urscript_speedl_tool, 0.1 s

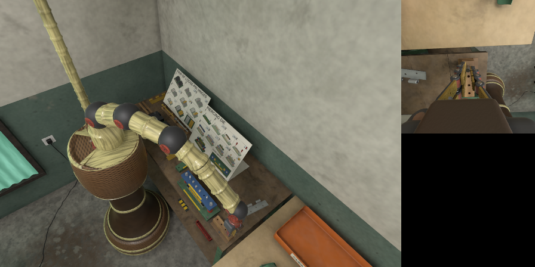R 186 1276 429, 0 100 0, -80 0 -60, 10. Base. Camera 2173, 2 76 65, 100 -3 0

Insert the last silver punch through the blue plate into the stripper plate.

speedl(in_tool([-0.003, -0.001, -0.055, 0.00, 0.00, 0.00]), a=5)
rq_move(255)
set_base([0.000, 0.000, 0.00])
